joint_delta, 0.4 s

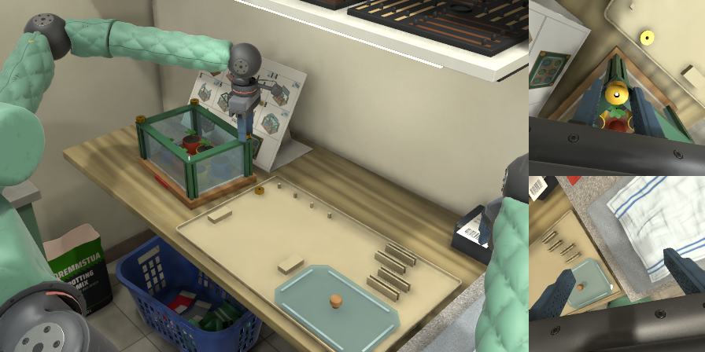R joints 113 80 -86 106 -80 93 -134, 679 -558 308, 31 14 -94, -27 -94 -23, 110. L joints 116 46 -113 100 107 -84 -11, 793 255 157, 0 0 -100, -87 -49 0, 36. Torso joints 550. Base. Camera -43 -835 920, 53 64 -55, 77 -64 0

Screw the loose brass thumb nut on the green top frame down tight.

L500499501499500499496464 B500500500
